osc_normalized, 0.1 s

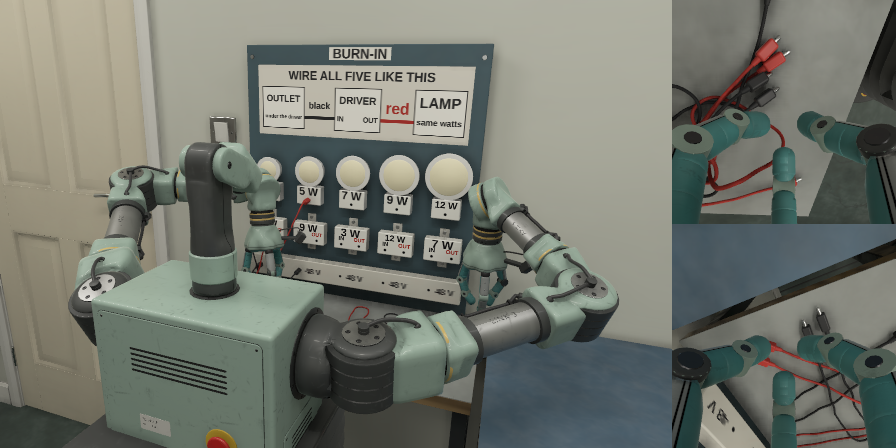R 509 -350 133, 12 -1 -99, -60 80 -8, 24, tips 0 -20 147, 17 10 147, -17 10 147. L 446 142 114, -12 -12 -99, -71 -68 17, 24, tips 0 20 147, 17 -10 146, -17 -10 147. Base. Camera -505 -367 583, 91 32 -28, 34 -94 2

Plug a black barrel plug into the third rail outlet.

[0.000, 0.000, 0.000, 0.000, 0.000, 0.000, 0.67, 0.000, 0.000, 0.000, 0.000, 0.000, 0.000, 0.000, 0.000, 0.000, 0.001, 0.003, -0.039, -0.022, 0.022, -0.008, 0.66, 0.000, 0.000, 0.000, 0.000, 0.000, 0.000, 0.000, 0.000, 0.000, 0.000, 0.000, 0.000]
